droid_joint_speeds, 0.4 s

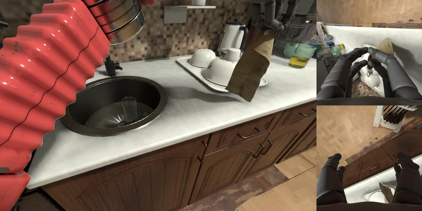R joints 150 49 -105 101 125 -106 -52, 461 -255 1062, 0 0 -100, -26 96 0, 126, tips 18 -74 147, 18 74 147, -18 74 147, -18 -74 146. L joints 131 2 -86 45 106 -77 2, 707 -72 1134, 42 -42 -80, -57 57 -60, 0, tips 18 2 147, 18 -8 148, -18 -11 147, -18 4 147. Torso joints 246. Camera 169 36 1182, 73 34 -59, 42 -91 0

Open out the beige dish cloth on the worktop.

[0.00, 0.00, 0.00, 0.00, 0.00, 0.00, 0.00, 0.00, 0.000, 0.000, 0.000, 0.000, 0.000, 0.000, 0.000, 0.000, 0.000, 0.000, 0.000, 0.000, -0.02, 0.10, -0.02, 0.18, 0.01, -0.12, 0.07, 1.00, 0.000, 0.000, 0.000, 0.000, 0.000, 0.000, 0.000, 0.000, 0.000, 0.000, 0.000, 0.000, 0.000]
